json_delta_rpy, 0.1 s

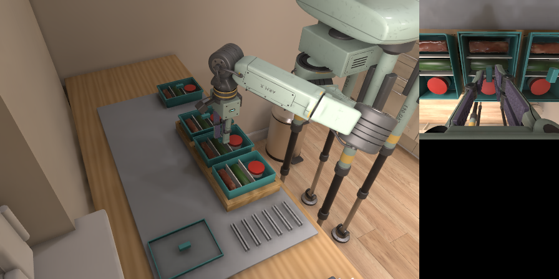R 567 32 103, 0 0 -100, 1 -100 0, 22. Base. Camera 897 640 715, -31 -67 -67, -90 43 0

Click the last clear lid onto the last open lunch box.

{"arm": {"position": {"x": 2.3, "y": 3.2, "z": 7.6}, "grip": 0.20}}
